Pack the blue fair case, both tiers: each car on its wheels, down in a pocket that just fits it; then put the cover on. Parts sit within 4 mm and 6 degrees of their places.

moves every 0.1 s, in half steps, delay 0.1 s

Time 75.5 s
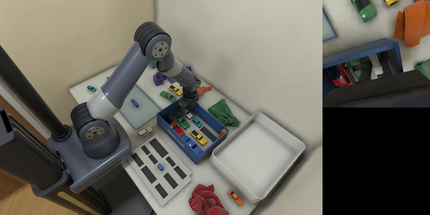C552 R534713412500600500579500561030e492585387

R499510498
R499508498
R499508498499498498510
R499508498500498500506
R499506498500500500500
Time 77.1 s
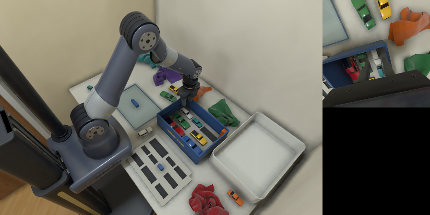C552 R532692418501600500578499563036e480574385

R472508599501494502500
R473524601501494502500
R474536599500492500500
R473544592502492499500
R477554579502494499500
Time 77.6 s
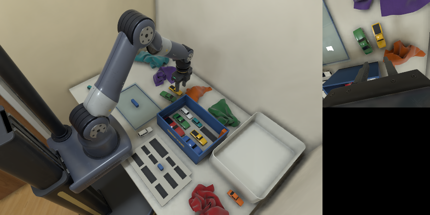C552 R526695443500600500574500568045e480581398

R483560563
R490550534502498499500
R496534509
R499516498
hold
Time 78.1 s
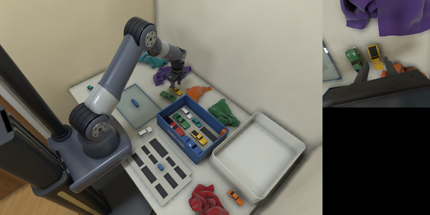C552 R522709457501600500571499570045e481592410

hold
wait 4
R500498496
hold
hold
hold
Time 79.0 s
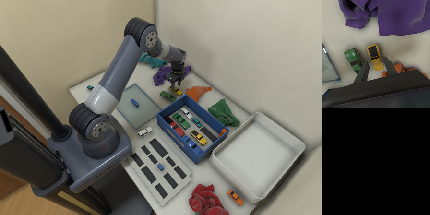C552 R522710456501600501571499570045e481592410

R499508498499500503500
R497518499
R499526498
R499526498
R498520496
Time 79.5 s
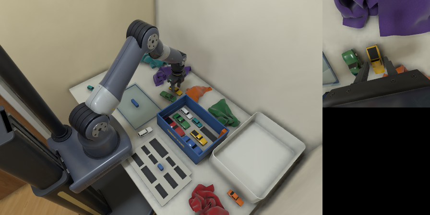C552 R522715456500600500571500570045e483596411

R499510498
R499504498
hold
hold
R499498498500500500460
R499498498500500500460
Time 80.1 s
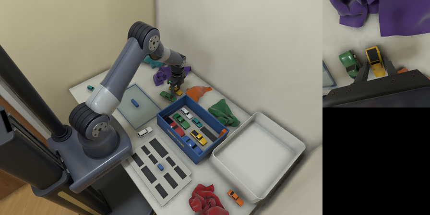C552 R522717456500600500571500570045e484597412

R499500498500500500461
hold
hold
hold
R501484497
R502466495
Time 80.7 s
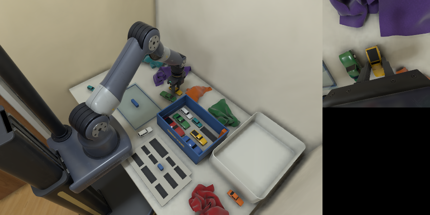C552 R522717456500600500571500570034e483597411

R506438486
R511416472
R518410457500502500500
R526412442500504500500
R533424427
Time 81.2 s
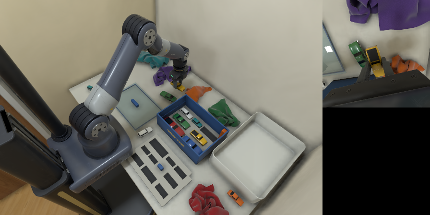C552 R525697449500600500572500570034e480583401

R539436417500504500500
R541456412500504500500
R543468404500504500500
R546482400500504500500
R546494400497504499500
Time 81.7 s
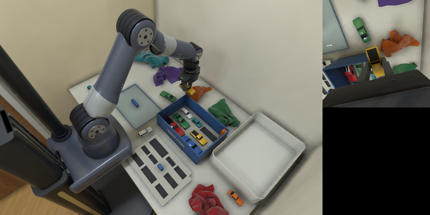C552 R537684426500600501574499567034e481574385

R548502399499504498500
R547508402500504500500
R545518403500504500500
R544526406499504498500
R542536407499504498500
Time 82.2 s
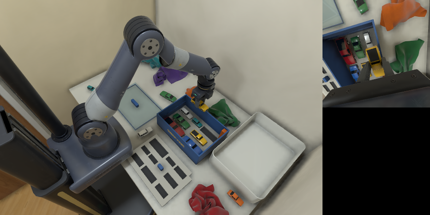C552 R549686401500600501577499564034e487575375

R540544415
R531550433499502498500
R524554450499502498500
R518562464500502500500
R509564478500502500500
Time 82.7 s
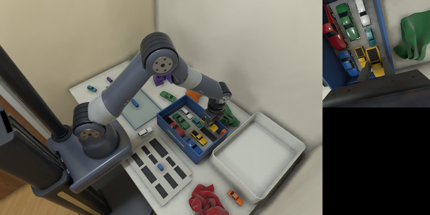C552 R559701379500600501578499562034e500585366

R504554489
R500536496
R499516498
hold
R498498501
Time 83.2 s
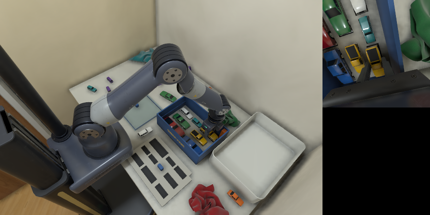C552 R560712377501600500579499562034e504590366

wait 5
R497498499
R496498502
hold
hold
R499498498
hold
hold
hold
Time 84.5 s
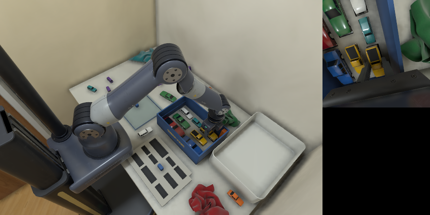C552 R560712377501600500579499562034e504590366

hold
R500500500500500500504
R503504501
R503508501
R500510500
R497510499
R497510499
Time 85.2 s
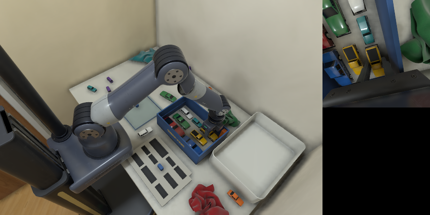C552 R561714378500600500579499562034e505592367

hold
R499502498500500500510
R499502498500500500505
hold
hold
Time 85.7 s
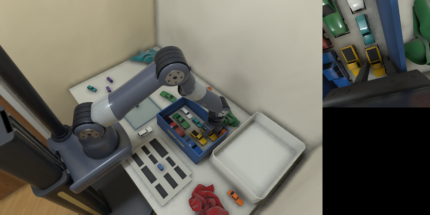C552 R561715378500600500579500562040e506593367

hold
hold
R498484501
R498466501
R497440499
R498418501
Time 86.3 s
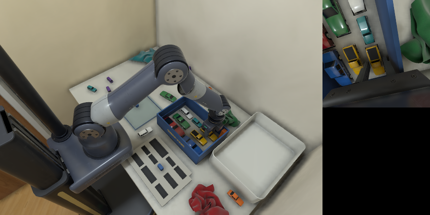C552 R561712378500600500579500562039e504591366

R496404513500496500500
R490404530500492500500
R485416546500490500500
R483430556500488500500
R489452544500490500500
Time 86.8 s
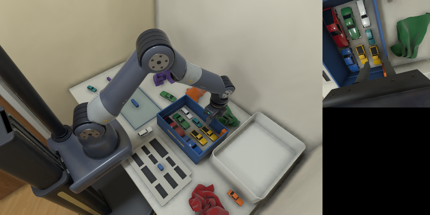C552 R558686386501600500575499567039e491576369

R493470522500494500500
R497484508
hold
hold
hold
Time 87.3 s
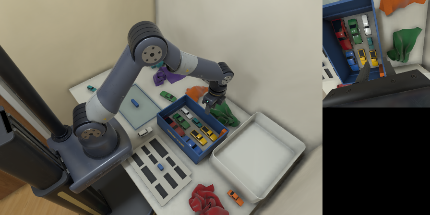C552 R557681390501600500572499569039e489575370

B499499500
B492496500
B480489500
B468482500
B459477500
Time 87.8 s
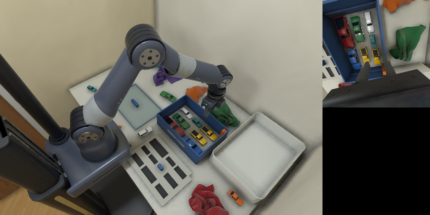C552 R554681382501600500572499569039e485575361

B454475499
B455475499
B462478500
B472484500
B485492500
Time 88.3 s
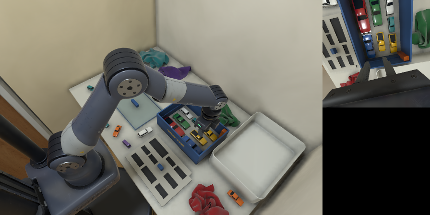C552 R544680358501600500572499569039e476575338

hold
R500500504
hold
hold
hold
